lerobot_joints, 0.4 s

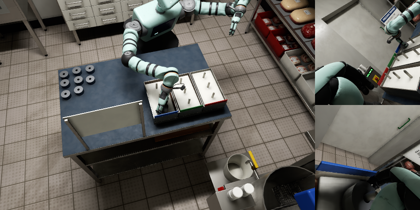R joints 111 63 -72 66 104 -125 130, 703 -368 941, 0 0 -100, 43 -90 0, 65, tips 13 1 104, 18 79 106, 3 77 106. L joints 89 70 -14 96 126 -91 25, 585 194 1117, 27 -34 -90, -55 71 -44, 24, tips 12 -21 105, 18 -57 105, 4 -57 105. Torso joints 94. Base. Camera 1218 -751 2075, -42 28 -87, 55 83 0
{"right_j1.pos": 110.9, "right_j2.pos": 63.3, "right_j3.pos": -72.4, "right_j4.pos": 66.1, "right_j5.pos": 104.0, "right_j6.pos": -124.6, "right_j7.pos": 129.6, "right_grip.pos": 81, "right_thumb_x.pos": 13.1, "right_thumb_y.pos": 0.6, "right_thumb_z.pos": 104.5, "right_index_x.pos": 17.6, "right_index_y.pos": 79.0, "right_index_z.pos": 105.6, "right_middle_x.pos": 3.0, "right_middle_y.pos": 77.2, "right_middle_z.pos": 105.5, "left_j1.pos": 89.2, "left_j2.pos": 69.8, "left_j3.pos": -13.7, "left_j4.pos": 95.7, "left_j5.pos": 126.0, "left_j6.pos": -90.9, "left_j7.pos": 24.8, "left_grip.pos": 29, "left_thumb_x.pos": 12.3, "left_thumb_y.pos": -21.0, "left_thumb_z.pos": 104.7, "left_index_x.pos": 17.6, "left_index_y.pos": -57.1, "left_index_z.pos": 105.3, "left_middle_x.pos": 3.6, "left_middle_y.pos": -57.3, "left_middle_z.pos": 105.2, "t1.pos": 94.4, "forward.pos": 0.0, "left.pos": 0.0, "turn_left.pos": 0.0}

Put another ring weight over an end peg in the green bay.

{"right_j1.pos": 110.8, "right_j2.pos": 63.2, "right_j3.pos": -72.3, "right_j4.pos": 65.8, "right_j5.pos": 103.7, "right_j6.pos": -124.3, "right_j7.pos": 129.4, "right_grip.pos": 80, "right_thumb_x.pos": 13.1, "right_thumb_y.pos": 0.8, "right_thumb_z.pos": 104.5, "right_index_x.pos": 17.6, "right_index_y.pos": 77.2, "right_index_z.pos": 105.5, "right_middle_x.pos": 3.1, "right_middle_y.pos": 78.0, "right_middle_z.pos": 105.4, "left_j1.pos": 89.2, "left_j2.pos": 69.8, "left_j3.pos": -13.7, "left_j4.pos": 95.7, "left_j5.pos": 126.0, "left_j6.pos": -90.9, "left_j7.pos": 24.8, "left_grip.pos": 29, "left_thumb_x.pos": 12.6, "left_thumb_y.pos": -21.7, "left_thumb_z.pos": 105.0, "left_index_x.pos": 17.5, "left_index_y.pos": -56.9, "left_index_z.pos": 105.3, "left_middle_x.pos": 3.6, "left_middle_y.pos": -57.3, "left_middle_z.pos": 105.1, "t1.pos": 94.4, "forward.pos": 0.1, "left.pos": 0.0, "turn_left.pos": 0.0}
